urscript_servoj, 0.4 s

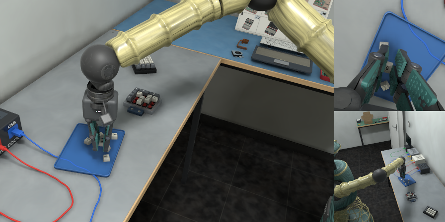R joints 117 15 62 91 -63 -71 -56, 761 78 64, 0 0 -100, 86 51 0, 14. Torso joints 485. Camera 339 600 670, 34 -73 -60, -87 -48 10
servoj([2.0455, 0.2625, 1.0849, 1.5808, -1.0915, -1.2446, -0.9856])
rq_move(224)
set_torso([0.485])

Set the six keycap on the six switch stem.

servoj([2.1338, 0.3702, 0.9532, 1.6125, -1.0272, -1.2087, -0.4578])
rq_move(233)
